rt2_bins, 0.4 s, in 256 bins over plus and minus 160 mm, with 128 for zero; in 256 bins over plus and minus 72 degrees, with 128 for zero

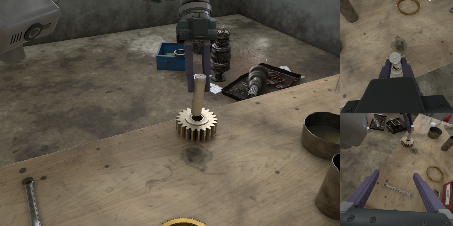R 326 -50 243, -27 71 -65, 93 38 3, 80. L 255 344 114, 57 -22 -79, -29 -96 6, 23. Camera 719 71 419, -75 33 -57, 41 91 -1

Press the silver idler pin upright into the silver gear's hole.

0 128 128 128 128 128 128 0 128 128 127 133 127 124 253
